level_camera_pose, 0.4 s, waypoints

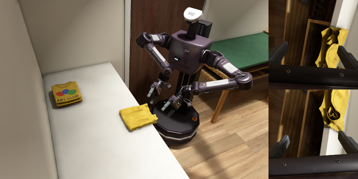R 153 957 1089, -49 47 -74, -28 -88 -38, 108. L 250 957 951, -67 52 -52, -42 -85 -31, 110. Base. Camera 1753, 2 62 78, 100 -3 0
R538739522451547426472412462108 L563739488433552448458415469110 B500500500

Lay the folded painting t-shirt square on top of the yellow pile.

R535738514452512413494401490109 L552738481435512425492401491110
